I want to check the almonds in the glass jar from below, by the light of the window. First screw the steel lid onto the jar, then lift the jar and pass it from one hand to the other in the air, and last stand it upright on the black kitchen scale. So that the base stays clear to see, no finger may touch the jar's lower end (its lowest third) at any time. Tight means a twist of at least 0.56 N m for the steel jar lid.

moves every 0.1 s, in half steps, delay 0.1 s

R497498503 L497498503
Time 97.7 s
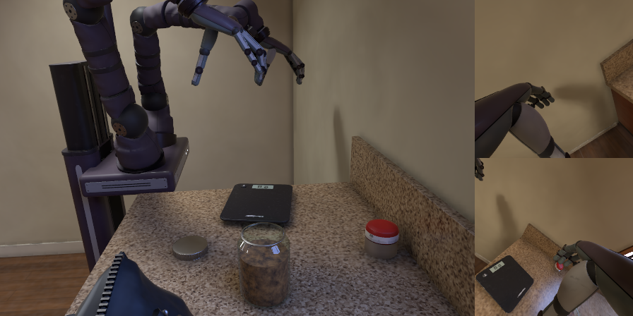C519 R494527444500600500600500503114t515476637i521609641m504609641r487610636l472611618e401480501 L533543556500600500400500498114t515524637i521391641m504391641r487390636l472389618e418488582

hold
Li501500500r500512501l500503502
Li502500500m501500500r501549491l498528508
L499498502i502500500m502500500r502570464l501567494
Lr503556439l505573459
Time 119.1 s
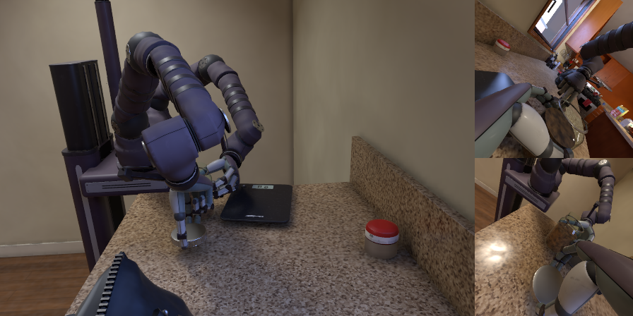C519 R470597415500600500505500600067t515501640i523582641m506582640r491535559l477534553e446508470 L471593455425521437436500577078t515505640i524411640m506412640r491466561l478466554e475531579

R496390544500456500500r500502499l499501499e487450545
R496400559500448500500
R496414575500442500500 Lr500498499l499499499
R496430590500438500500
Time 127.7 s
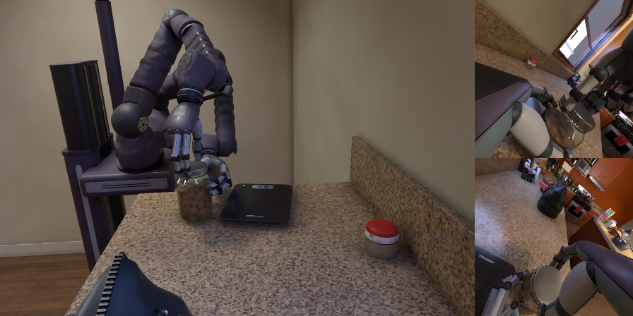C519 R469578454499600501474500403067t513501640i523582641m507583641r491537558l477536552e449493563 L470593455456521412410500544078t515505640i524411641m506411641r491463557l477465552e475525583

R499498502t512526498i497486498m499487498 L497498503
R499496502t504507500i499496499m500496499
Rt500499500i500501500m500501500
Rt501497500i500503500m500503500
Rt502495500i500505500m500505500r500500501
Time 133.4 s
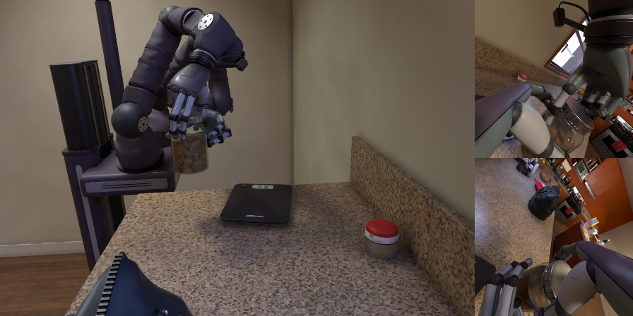C519 R469556454475597505472497404079t515494640i524588640m506587640r491537558l477535552e448490560 L470561456458521411410500543114t515524638i523392641m505392641r491466563l478468558e466506594

L528498556r500502506l500501504e521498551
L544496585i501500500l500500503e531498579
R503496503500496500500 L559492605r500501502e535500600
R511498505500490500500 L568490613e534502611
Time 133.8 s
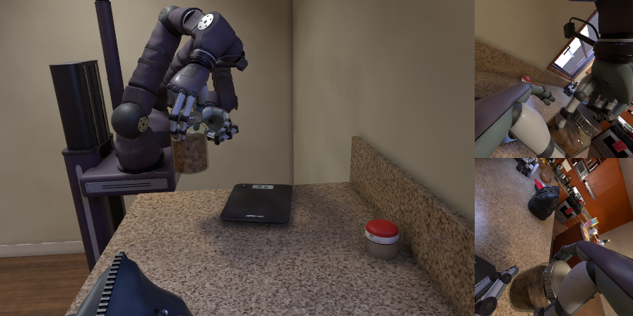C519 R469556454475597504472497404079t515494640i524588640m506587640r491537558l477535552e448491560 L476560467459521411409500542114t515525637i524391641m506391641r491468569l478468562e470505605

R525504507500478500500 L575484612e534510616
R542510510500464500500 L581484610r500500501
R555514513500452500500 L587480606
R565518516500444500500 L590478603
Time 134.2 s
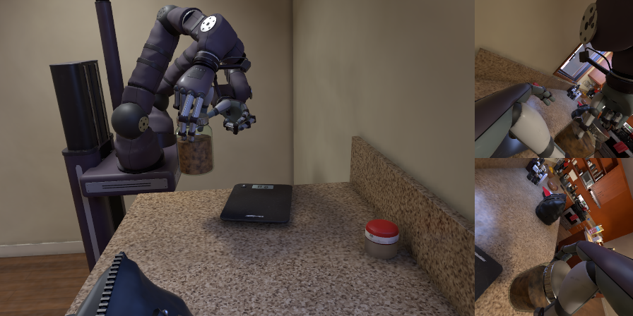C519 R473557454474597501484497401079t515494640i524588640m506587640r491537558l477535552e446490560 L487558482459520411409500542114t515525637i524391641m506391641r491468570l478468562e474506618

R571520518500440500500 L593474602
R573522517500438500500 L595474601
R573520517500436500500 L594476598
R572522516501436498500 L589478591
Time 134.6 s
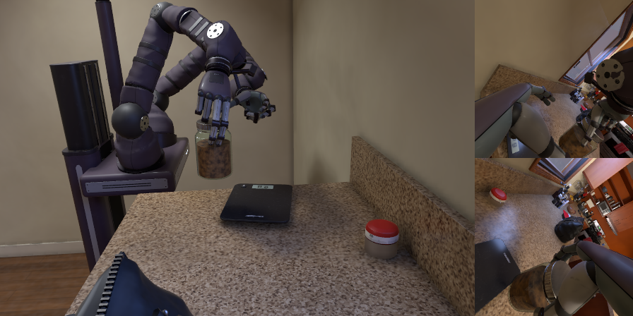C519 R487562456475596492522498402079t516494640i524588640m506587640r491537558l477535552e440487559 L504554500459520411409500542114t515525637i524391641m506391641r491468570l478468562e476510639

R570522515501438498500 L576480581
R570526515501442498500 L562484569
R565530516499448497500t500536499 L548486554
R559538515498454499500 L533490539
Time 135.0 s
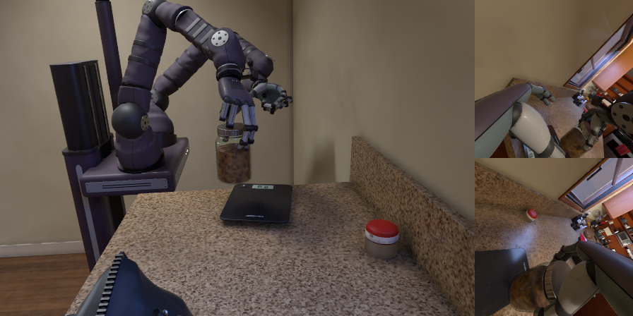C519 R498567458479596485552498415079t515494640i524588640m506587640r491537558l477535552e436483554 L515552512458520411410500543114t515525637i524391641m506391641r491468570l478468562e471505641

R550544511501464498500 L520492524
R542548510501474498500
R532548507501484498500
R522542505
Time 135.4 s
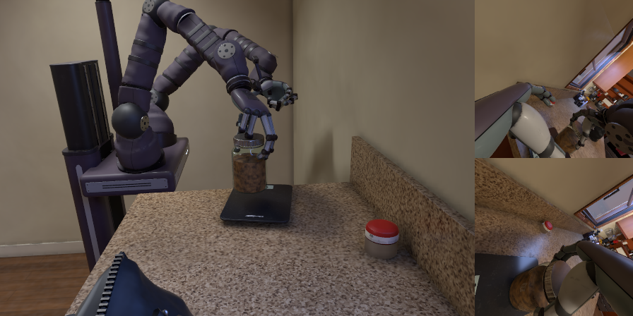C519 R506575459482597481566498425079t515494640i524588640m506587640r491537558l477535552e439484550 L518551515458521411410500543114t515525637i524391641m506391641r491468570l478468562e470504642

R515532505500494500500
R509522504
R505512502
hold
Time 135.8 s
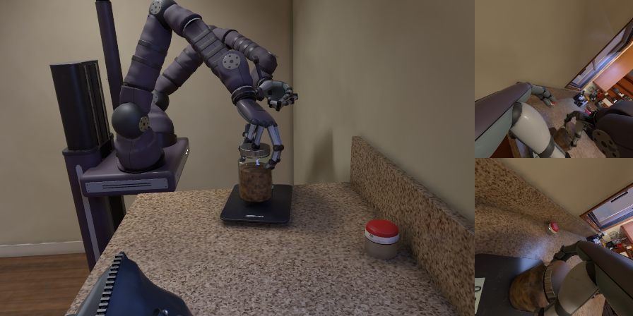C519 R508580460482596481568498427079t515494640i524588640m506587640r491537558l477535552e444485550 L518551515458521411410500543114t515525637i524391641m506391641r491468570l478468562e470504642

hold
hold
hold
Rt499535499i499482498m500482497
hold
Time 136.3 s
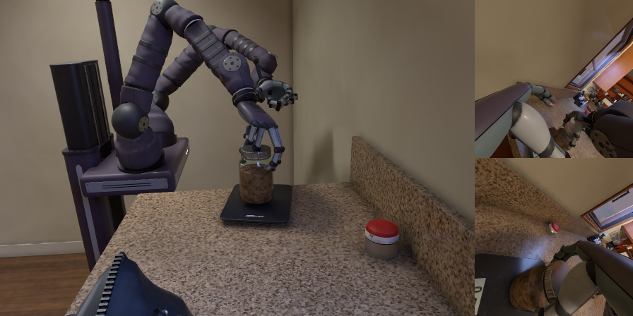C519 R509580460482597481568498427079t515494640i524588640m506587640r491537558l477535552e444485550 L518551515458521411410500543114t515525637i524391641m506391641r491468570l478468562e470504642

R497492501
hold
hold
hold
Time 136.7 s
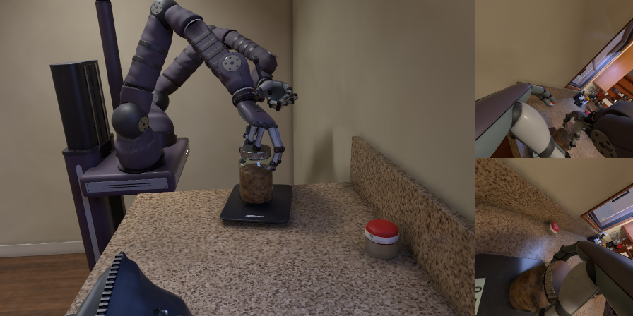C519 R509580460482597481568498427079t514494640i525587640m507587641r491537558l477535552e444485550 L518551515458521411410500543114t515525637i524391641m506391641r491468570l478468562e470504642

hold
R499498502t502535498
R499502502
R498504504
R497506503
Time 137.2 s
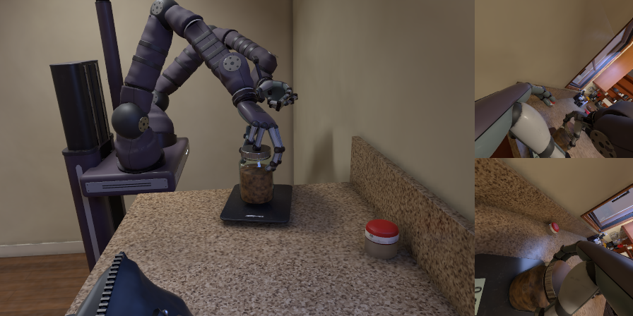C519 R509581460482597481568498427079t515494640i525588640m507587641r491537558l477535552e444485550 L518551515458521411410500543114t515525637i524391641m506391641r491468570l478468562e470504642

R497508503
R497508501
R497510501
R497508501
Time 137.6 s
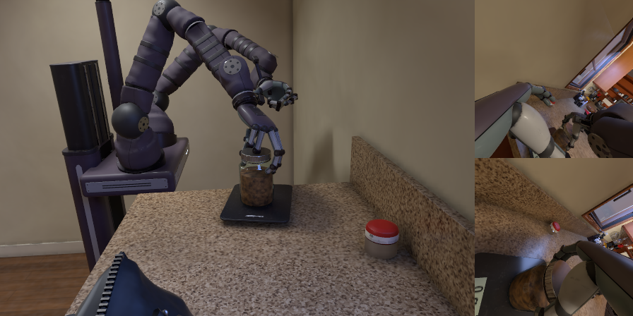C519 R509583460482597481568498427079t515494640i525588640m507587641r491537558l477535552e446486550 L518551515458521411410500543114t515525637i524391641m506391641r491468570l478468562e470504642

R497506501
hold
hold
R497498501
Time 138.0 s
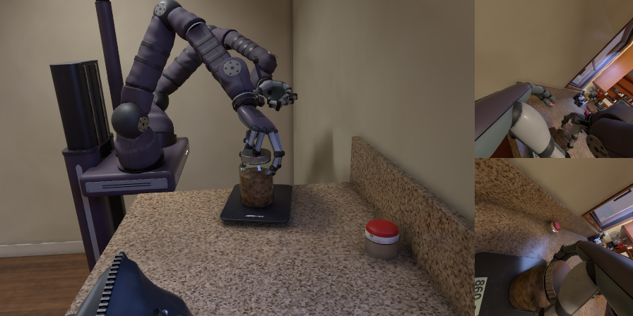C519 R509583460482596480568498427078t515494640i525588640m507587641r491537558l477535552e446487551 L518551515458521411410500543114t515525637i524391641m506391641r491468570l478468562e470504642

hold
hold
hold
hold
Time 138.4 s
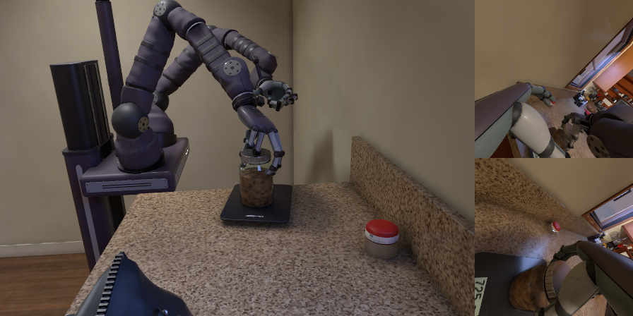C519 R509583460482597481568498427078t515494640i525588640m507587641r491537558l477535552e446486551 L518551515458521411410500543114t515525637i524391641m506391641r491468570l478468562e470504641

hold
R499498502500500500500t501521500i498489499m499489498
Rt500504500i500498500m500498500
R499496502t500498500i500502500m500502500
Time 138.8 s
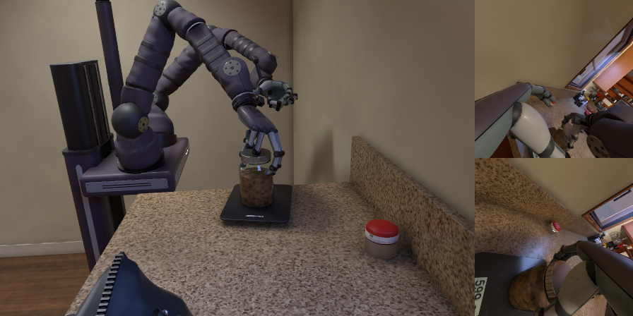C519 R509583460482596480568498427080t515494640i524589640m506588641r491537558l477535552e446487551 L518551515458521411410500543114t515525637i524391641m506391641r491468570l478468562e470504641

R498496499t500496500i500503500m501503500
Rt500493500i500509500m500509500r500499502l500499502
R498494499t500486498i500515500m500516500r500498506l501498505
R497484501t500490499i499512500m500512500r500498506l501497507
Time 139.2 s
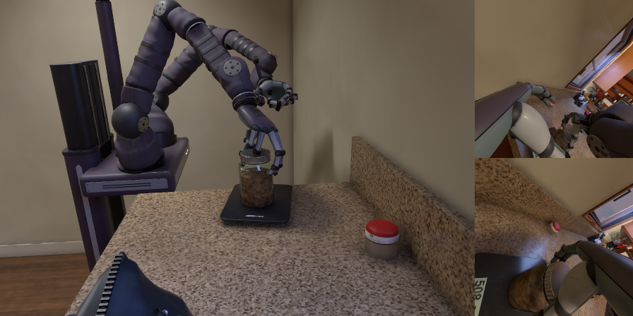C519 R509583460482597481568498427101t515483639i525599641m507599641r491536560l477534554e446486550 L518551515458521411410500543114t515525637i524391641m506391641r491468570l478468562e470504642

R497470501t500496500i499505500r500498507l501498507
R495446502r500498506l500499505
R491426505r500498505
R484412512l500500502
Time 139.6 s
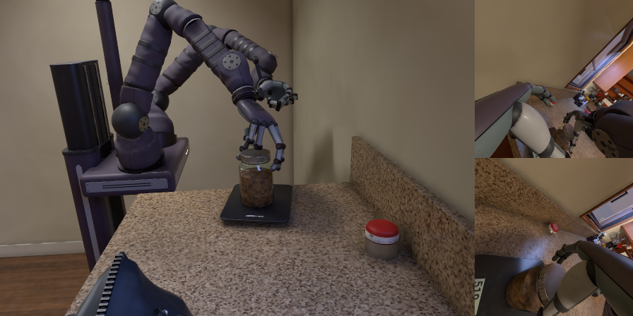C519 R508578460482597481568498427110t515479639i524605641m507605641r491533568l478532561e443485550 L518551515458521411410500543114t515525637i524391641m506391641r491468570l478468562e470504642

R472406518
R457410529
R446414538
R440426541
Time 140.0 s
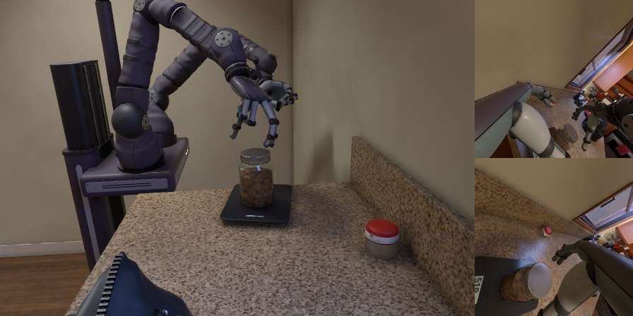C519 R503562464483597480568497427110t515480639i524604641m507605641r491532570l478532563e427481551 L518551515458521412410500543114t515525637i524391641m506391641r491468570l478468562e470504641

R442436542
R452452534
R465466524
hold
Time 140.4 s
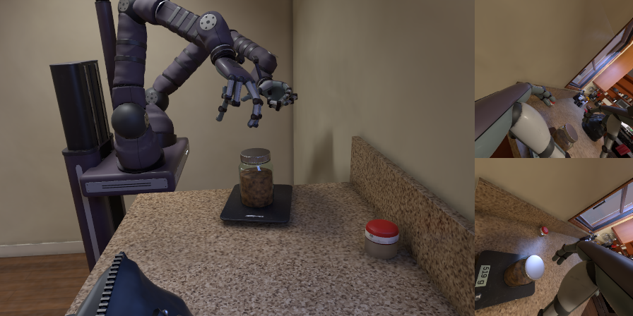C519 R495553469483597480568497427110t515480639i524604641m507605641r491532570l478532563e416480556 L518551515458521412410500543114t515525637i524391641m506391641r491468570l478468562e470504641

hold
R495496502
hold
hold
hold
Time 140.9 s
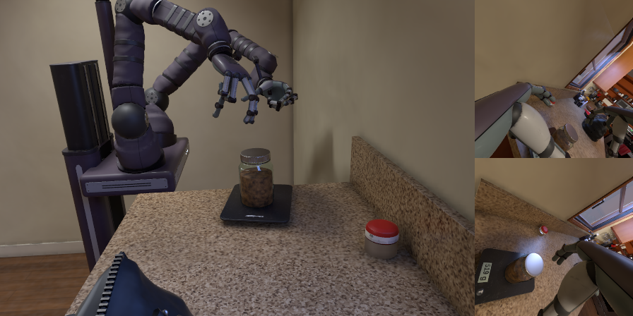C519 R494552470482597481568498427110t515480639i524604641m507605641r491532570l478532563e415480556 L518551515458521411410500543114t515525637i524391641m506391641r491468570l478468562e470504641

hold
hold
R498500499
R498502499
hold
R497500501
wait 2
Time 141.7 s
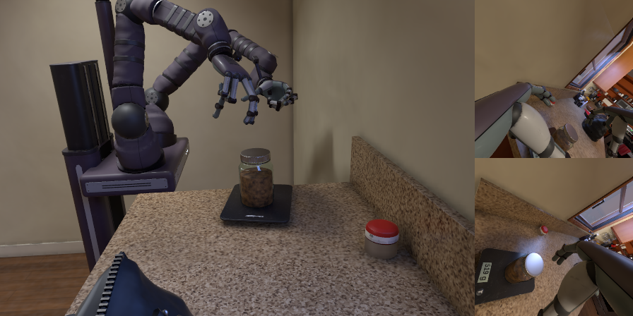C519 R494553470482596481568498427110t515480639i524604641m507605641r491532570l478532563e415480556 L518551515458521411410500543114t515525637i524391641m506391641r491468570l478468562e470504641

hold
hold
hold
hold
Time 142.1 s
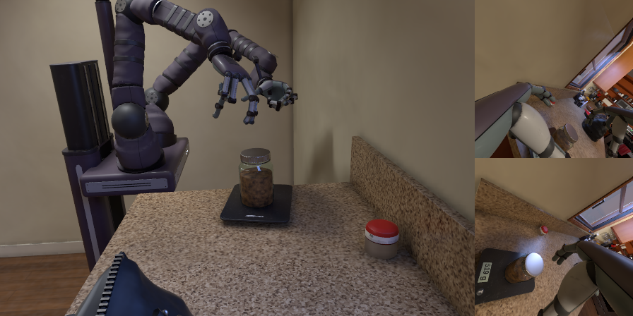C519 R494552470482597481568498427110t515480639i524604641m507605641r491532570l478532563e415480556 L518551515458521411410500543114t515525637i524391641m506391641r491468570l478468562e470504641

hold
hold
hold
hold
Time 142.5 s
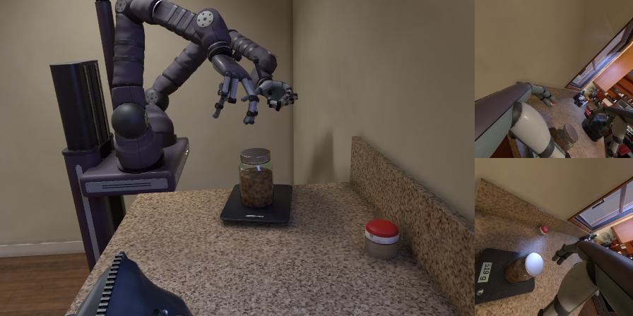C519 R494552470482597481568498427110t515480639i524604641m507605641r491532570l478532563e415480556 L518551515458521411410500543114t515525637i524391641m506391641r491468570l478468562e470504641

done
